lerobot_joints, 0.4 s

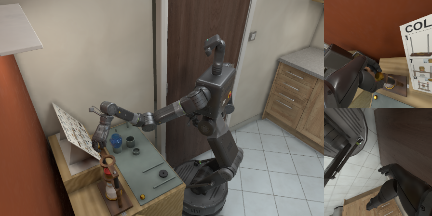R joints -15 8 -30 100 -16 -115 21, 93 -197 717, -81 -41 -42, 54 -26 -80, 96, tips 15 -12 123, 21 106 124, 4 106 125, -13 107 122, -28 104 102. L joints 54 29 42 80 -47 -101 24, 347 706 1110, 0 -1 -100, 17 -99 1, 24, tips 15 -27 125, 24 -66 125, 6 -67 126, -10 -40 66, -21 -39 59. Torso joints 382. Base. Camera -421 1314 2055, 42 -68 -59, -85 -53 0
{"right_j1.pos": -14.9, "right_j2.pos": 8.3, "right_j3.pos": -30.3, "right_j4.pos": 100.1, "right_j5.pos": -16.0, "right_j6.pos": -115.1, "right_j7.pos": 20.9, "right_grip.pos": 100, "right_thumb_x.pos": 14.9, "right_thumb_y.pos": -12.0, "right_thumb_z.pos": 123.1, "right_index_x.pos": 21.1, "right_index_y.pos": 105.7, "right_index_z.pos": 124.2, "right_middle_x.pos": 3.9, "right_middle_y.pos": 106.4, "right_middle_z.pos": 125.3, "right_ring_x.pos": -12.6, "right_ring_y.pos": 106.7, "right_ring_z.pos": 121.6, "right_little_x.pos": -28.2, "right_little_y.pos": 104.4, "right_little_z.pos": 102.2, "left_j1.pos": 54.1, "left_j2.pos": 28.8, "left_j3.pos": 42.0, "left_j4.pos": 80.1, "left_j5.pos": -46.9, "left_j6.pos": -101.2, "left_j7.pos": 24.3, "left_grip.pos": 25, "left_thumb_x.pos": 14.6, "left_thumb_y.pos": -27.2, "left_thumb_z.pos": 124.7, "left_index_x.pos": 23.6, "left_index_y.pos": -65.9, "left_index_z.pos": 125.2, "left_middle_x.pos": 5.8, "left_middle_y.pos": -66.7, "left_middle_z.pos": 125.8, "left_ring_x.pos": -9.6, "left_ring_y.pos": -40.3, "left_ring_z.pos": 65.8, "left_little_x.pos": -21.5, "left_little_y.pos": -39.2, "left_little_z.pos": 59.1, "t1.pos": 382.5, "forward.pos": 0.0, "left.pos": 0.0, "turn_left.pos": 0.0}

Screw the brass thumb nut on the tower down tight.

{"right_j1.pos": -14.9, "right_j2.pos": 8.3, "right_j3.pos": -30.3, "right_j4.pos": 100.2, "right_j5.pos": -16.0, "right_j6.pos": -115.1, "right_j7.pos": 20.9, "right_grip.pos": 100, "right_thumb_x.pos": 14.9, "right_thumb_y.pos": -12.0, "right_thumb_z.pos": 123.1, "right_index_x.pos": 21.1, "right_index_y.pos": 105.6, "right_index_z.pos": 124.3, "right_middle_x.pos": 3.9, "right_middle_y.pos": 106.3, "right_middle_z.pos": 125.3, "right_ring_x.pos": -12.6, "right_ring_y.pos": 106.7, "right_ring_z.pos": 121.6, "right_little_x.pos": -28.2, "right_little_y.pos": 104.3, "right_little_z.pos": 102.2, "left_j1.pos": 49.7, "left_j2.pos": 34.3, "left_j3.pos": 52.1, "left_j4.pos": 85.4, "left_j5.pos": -11.3, "left_j6.pos": -103.0, "left_j7.pos": -25.1, "left_grip.pos": 9, "left_thumb_x.pos": 15.5, "left_thumb_y.pos": -41.7, "left_thumb_z.pos": 120.1, "left_index_x.pos": 22.5, "left_index_y.pos": -60.5, "left_index_z.pos": 123.5, "left_middle_x.pos": 5.7, "left_middle_y.pos": -60.1, "left_middle_z.pos": 122.7, "left_ring_x.pos": -10.0, "left_ring_y.pos": -40.3, "left_ring_z.pos": 61.4, "left_little_x.pos": -20.2, "left_little_y.pos": -39.3, "left_little_z.pos": 55.6, "t1.pos": 382.5, "forward.pos": 0.0, "left.pos": 0.0, "turn_left.pos": 0.0}
